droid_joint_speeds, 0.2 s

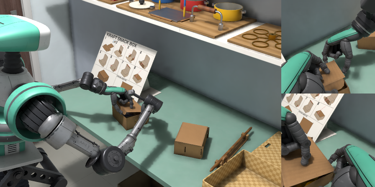R joints 46 28 -31 87 69 -62 -4, 586 -61 62, -10 43 -90, 81 56 17, 36, tips 15 12 124, 15 83 125, 6 43 74, -10 41 66, -21 39 60. L joints 40 27 -47 119 16 -67 59, 516 -25 96, 20 -40 -89, -96 10 -26, 24, tips 15 -19 125, 15 -73 125, 7 -43 74, -10 -40 66, -21 -39 59. Torso joints 219. Base. Camera -253 -1244 984, 50 71 -49, 82 -57 0

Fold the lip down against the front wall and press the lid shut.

[0.00, 0.00, 0.00, 0.00, 0.00, 0.00, 0.00, 0.64, 0.000, 0.000, 0.000, 0.000, 0.000, 0.000, 0.000, 0.000, 0.000, 0.000, 0.000, 0.000, 0.000, 0.000, 0.000, 0.00, 0.00, 0.00, 0.00, 0.00, 0.00, 0.00, 0.79, 0.000, -0.008, 0.001, 0.000, 0.000, 0.000, 0.000, 0.000, 0.000, 0.000, 0.000, 0.000, 0.000, 0.000, 0.000, 0.000, 0.000, 0.000, 0.00]
